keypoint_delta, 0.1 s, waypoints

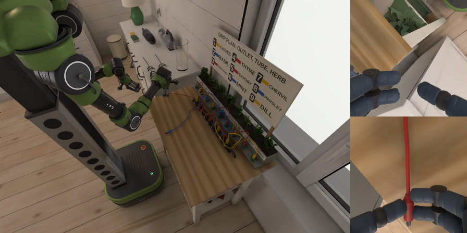R -132 813 888, -7 100 0, -6 0 -100, 3, tips 0 -10 126, 12 10 130, -12 10 130. L -335 766 890, 49 87 -3, -76 44 48, 18, tips 0 18 129, 12 -17 130, -12 -17 130. Base. Camera 1608, -7 77 64, 100 9 0

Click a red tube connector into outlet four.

R492450494514499508518501516t500513491i500489493m500487492 L501500500496501502503497497t500500500i500500500m500500500 B500501500
